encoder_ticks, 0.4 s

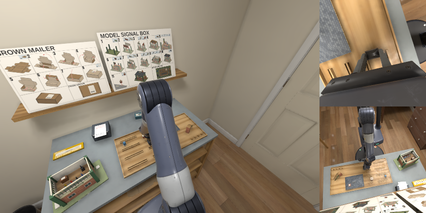R joints 8 45 104 -35 36 118, 432 -126 36, -4 -34 -94, -99 11 0, 38. Torso joints 516. Base. Camera 16 110 755, 68 -39 -62, -50 -87 0
2135,2559,3233,1645,2456,3394,38,516,0,0,2048

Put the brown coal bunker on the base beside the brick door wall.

2123,2509,3237,1681,2498,3361,30,516,0,0,2048
